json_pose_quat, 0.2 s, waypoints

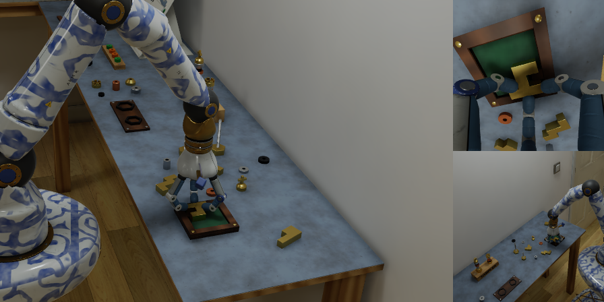R 441 127 18, 0 -2 -100, -82 57 -1, 26, tips 0 -25 133, 22 15 132, -9 6 132. Base. Camera 194 -1118 881, 21 85 -49, 98 -19 8
{"arm": {"position": [0.441, 0.127, 0.018], "rotation": [0.002, 0.462, -0.887, 0.008], "gripper": 0.026, "thumb": [0.000, -0.025, 0.133], "index": [0.022, 0.015, 0.132], "middle": [-0.009, 0.006, 0.132]}, "base": [0.000, 0.000, 0.000]}

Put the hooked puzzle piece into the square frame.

{"arm": {"position": [0.434, 0.127, 0.018], "rotation": [0.001, 0.462, -0.887, 0.006], "gripper": 0.011, "thumb": [0.000, -0.017, 0.128], "index": [0.013, 0.009, 0.127], "middle": [-0.001, 0.001, 0.126]}}
